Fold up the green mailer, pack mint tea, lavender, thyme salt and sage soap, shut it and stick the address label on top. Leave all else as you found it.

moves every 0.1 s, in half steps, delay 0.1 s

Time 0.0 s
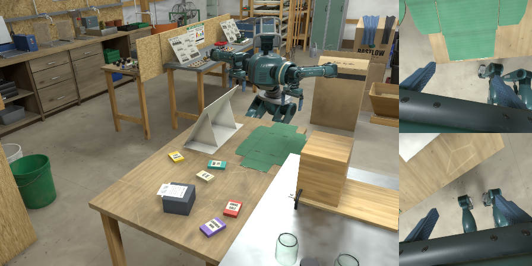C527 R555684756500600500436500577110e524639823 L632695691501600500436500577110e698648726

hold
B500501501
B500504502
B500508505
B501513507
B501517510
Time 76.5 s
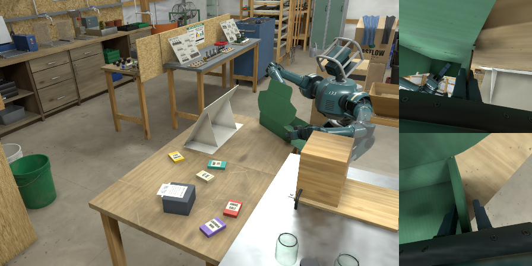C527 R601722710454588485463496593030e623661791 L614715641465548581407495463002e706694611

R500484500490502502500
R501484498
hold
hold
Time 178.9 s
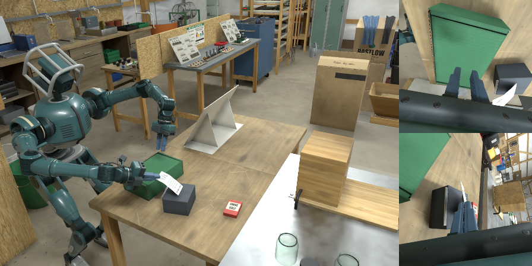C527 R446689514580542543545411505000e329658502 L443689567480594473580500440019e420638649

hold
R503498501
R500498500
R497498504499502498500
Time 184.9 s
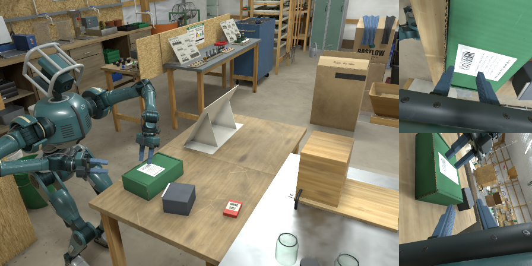C527 R388688534598520508521403485046e273656492 L425697560480594473580499440047e419636648

R485486479e461514511 L522434572
R483488479 L531440603
R485486479 L538446626e496486614
R489490483 L531462603e494490590
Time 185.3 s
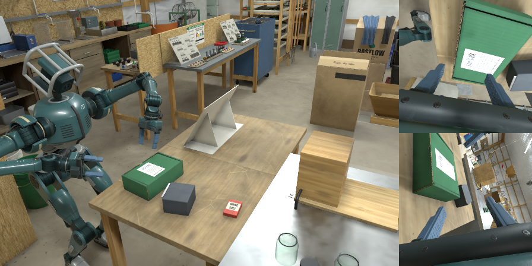C527 R384685530598520508521403485080e265658494 L429683574480594473580500440080e419631662

R494494492 L514484551500502500500
L503498510
hold
hold
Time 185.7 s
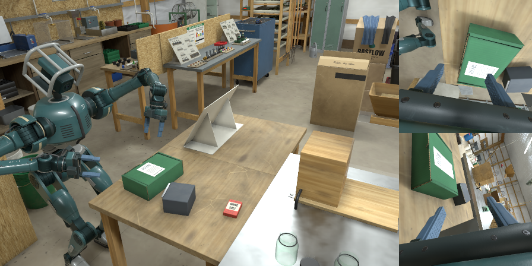C527 R383683528598520508521403485080e261658496 L433678587480594472580500439080e418630674

hold
hold
hold
hold
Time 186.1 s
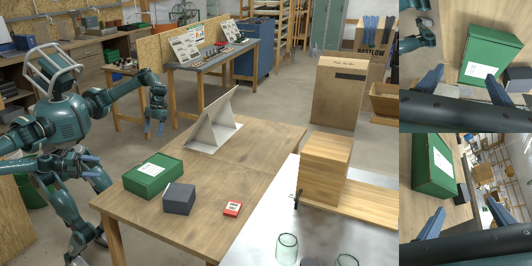C527 R383683528598520508521403485080e261658495 L433678587480594473580500439080e418630673

hold
hold
hold
hold
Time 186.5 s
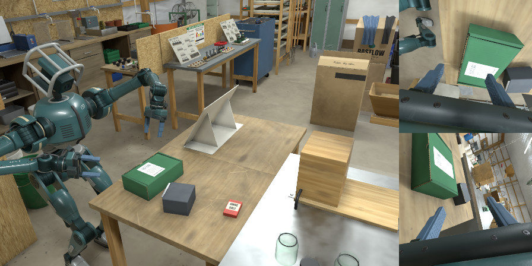C527 R383683528598520508521403485080e261658495 L433678587480594473580500439080e418630673

done
